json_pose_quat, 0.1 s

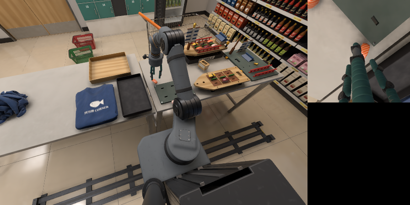R 646 -66 59, 1 0 -100, -100 1 -1, 60. Base. Camera 6 148 728, 50 -16 -85, -30 -95 0
{"arm": {"position": [0.646, -0.066, 0.059], "rotation": [0.004, -0.705, 0.709, -0.003], "gripper": 0.060}, "base": [0.000, 0.000, 0.000]}

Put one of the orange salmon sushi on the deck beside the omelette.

{"arm": {"position": [0.645, -0.065, 0.058], "rotation": [0.005, -0.701, 0.713, -0.003]}}
